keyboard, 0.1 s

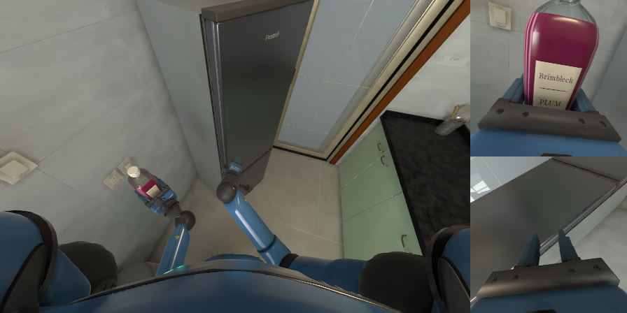R -1 610 428, 12 47 88, -40 83 -39, 38. L -364 591 297, -80 -10 60, 60 1 80, 73. Base. Head 2 53. Camera 915, 0 80 61, 100 0 0

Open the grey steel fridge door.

R> a12 r6 w18 i2 e2 l1 x38 L> x3
